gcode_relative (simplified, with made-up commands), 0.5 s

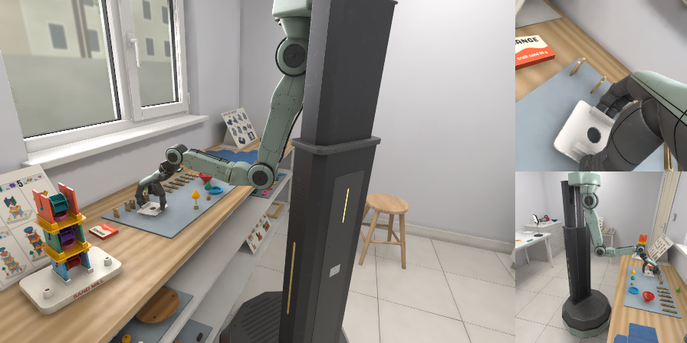R 481 379 41, 0 0 -100, 78 63 0, 72, tips 20 10 148, 31 100 150, 8 102 150, -13 49 80. Base. Camera -619 632 595, 76 -55 -35, -57 -82 4

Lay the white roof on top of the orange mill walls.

G91 G1 X-0.2 Y-0.1 Z10.4 A0.0 B0.0 C0.0 S56.1
M100 (thumb) 1.5 12.9 0.0
M100 (index) -0.8 -2.7 0.1
M100 (middle) 0.0 -2.9 -0.8
M100 (ring) 0.0 0.7 -5.5
